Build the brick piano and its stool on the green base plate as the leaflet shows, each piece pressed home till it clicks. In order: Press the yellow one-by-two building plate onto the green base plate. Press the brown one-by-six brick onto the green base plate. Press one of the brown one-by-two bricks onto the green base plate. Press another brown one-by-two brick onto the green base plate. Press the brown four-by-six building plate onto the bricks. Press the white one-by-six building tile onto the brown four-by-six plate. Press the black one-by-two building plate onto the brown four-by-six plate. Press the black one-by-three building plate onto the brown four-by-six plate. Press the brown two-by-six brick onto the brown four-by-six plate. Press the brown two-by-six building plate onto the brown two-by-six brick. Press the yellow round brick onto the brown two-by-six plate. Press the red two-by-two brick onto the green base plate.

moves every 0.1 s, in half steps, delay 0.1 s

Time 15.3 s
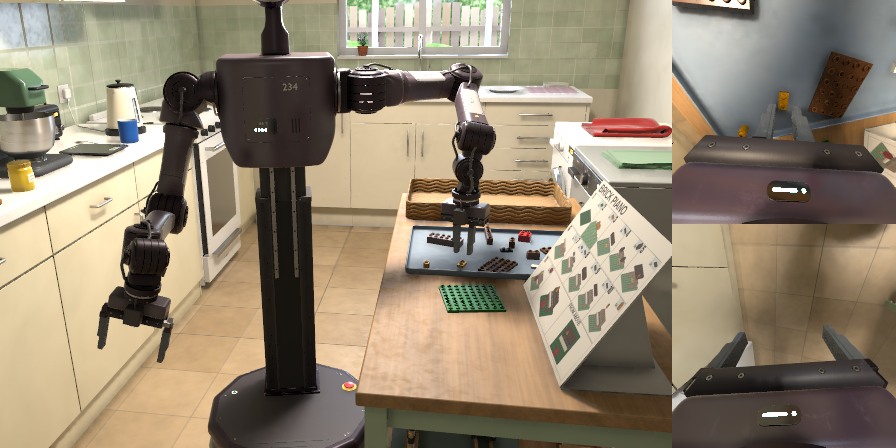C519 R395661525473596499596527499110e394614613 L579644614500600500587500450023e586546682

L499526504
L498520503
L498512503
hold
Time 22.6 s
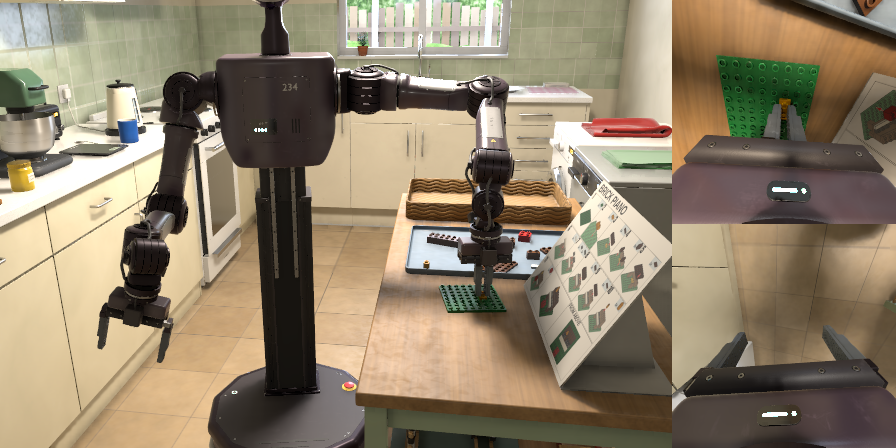C519 R395661524473596499596527499110e394615613 L581651567501600500600499501009e592549633

hold
hold
hold
L499496502
L499488502
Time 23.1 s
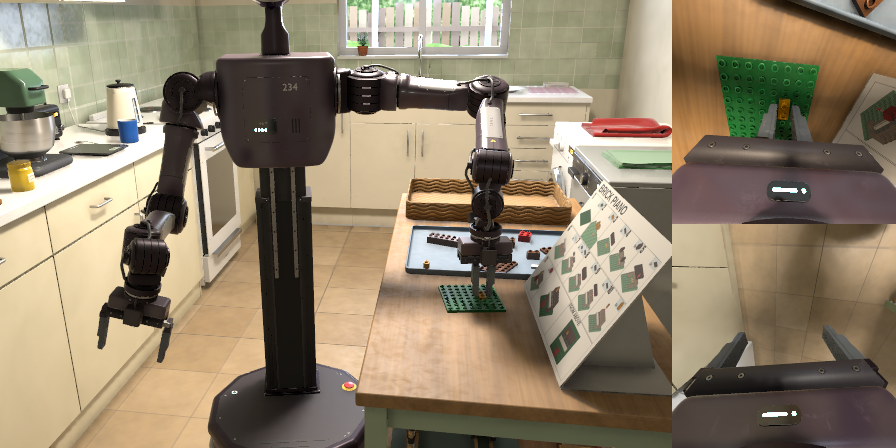C519 R395661524473596499596527499110e394614613 L581651567501600500600499501020e593549633

L499480504
L501476518
L505474536500502500504
L514478561
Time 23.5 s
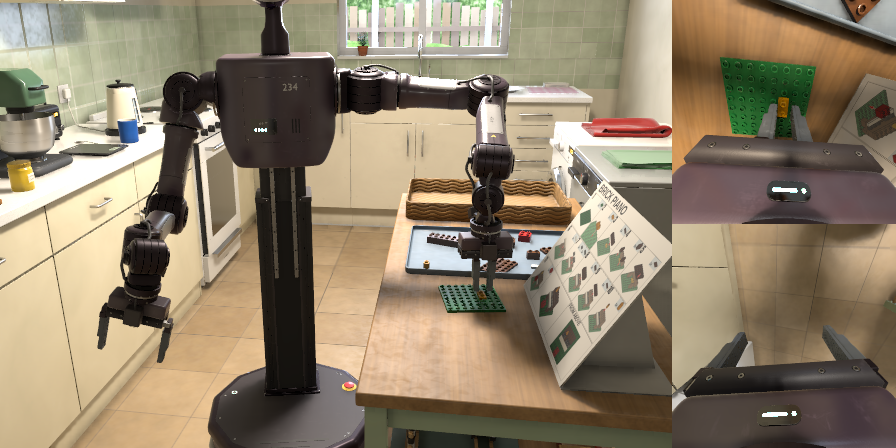C519 R395661524473596500596527499110e394614613 L582647569501600500600499501020e593549636

L522486587500504500500
L526490608500506500500
L527492619e489492610
L528496622500504500500e480494615
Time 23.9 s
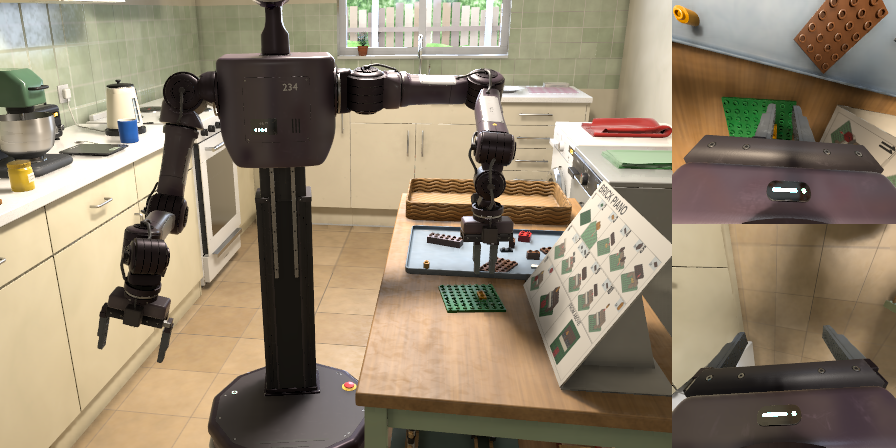C519 R395661525473596500596527499110e394614613 L587644586501600500600499498024e594546655

L528498622500506500500e468492614
L529498623500506500500e458486604
L529498623502506501500e451482596
L528498625502506501500e445478589
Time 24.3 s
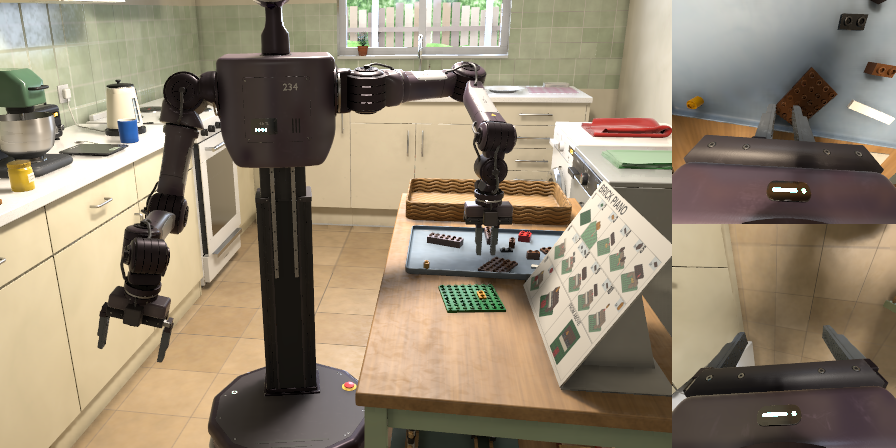C519 R395661525473596499596527499110e394614613 L594643613501600499600499494024e586544681

L529498623500504500500e438474584
L529498623501504498500e437474573
L527498619501504498500e441476558
L524498607500504500500e449478544
